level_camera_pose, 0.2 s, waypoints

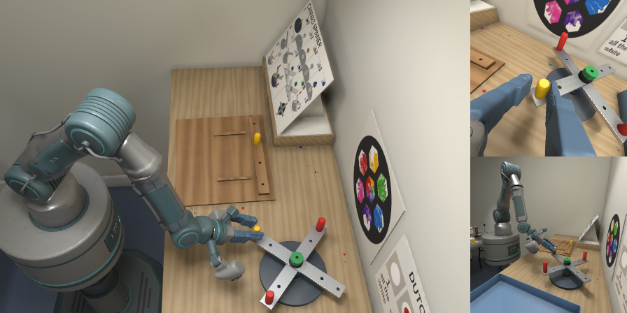R 66 1142 570, 78 58 23, 28 0 -96, 30. Base. Camera 1260, 0 80 60, 100 0 0
R517786393578558523528500404030 B500500500

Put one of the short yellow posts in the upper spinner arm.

R516785392
